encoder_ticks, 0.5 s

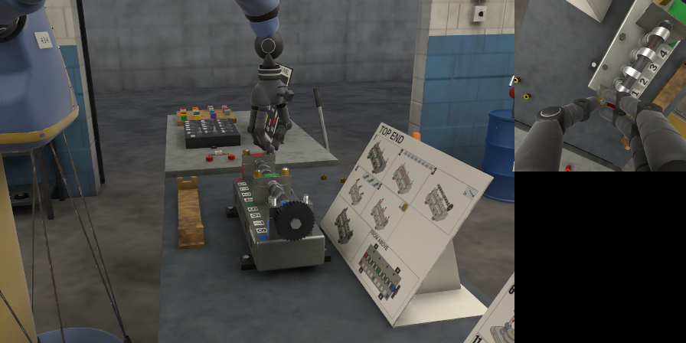R joints 112 27 -122 108 -63 11 -41, 733 -112 182, 1 0 -100, -87 -49 -1, 3, tips 0 -14 176, 15 12 177, -15 10 178. Torso joints 742. Base. Camera 561 -1335 513, 10 94 -31, 99 -11 -2
3321,2358,657,3280,1329,2173,1580,3,0,-14,176,15,12,177,-15,10,178,742,0,0,2048

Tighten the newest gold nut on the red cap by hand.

3285,2378,710,3276,1277,2152,2181,0,0,-9,174,15,9,176,-15,6,175,743,0,0,2048
